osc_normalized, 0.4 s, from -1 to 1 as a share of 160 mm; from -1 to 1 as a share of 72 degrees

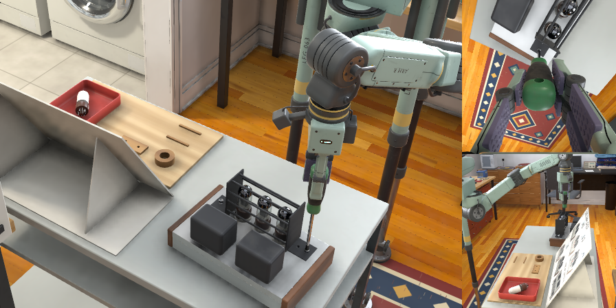R 762 121 227, 1 1 -100, -93 -35 -1, 31. Base. Camera 1631 356 1037, -69 -32 -65, -45 89 4

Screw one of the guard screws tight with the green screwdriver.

[-0.009, 0.003, -0.001, 0.000, 0.003, -0.701, 0.68, 0.000, 0.000, 0.000]
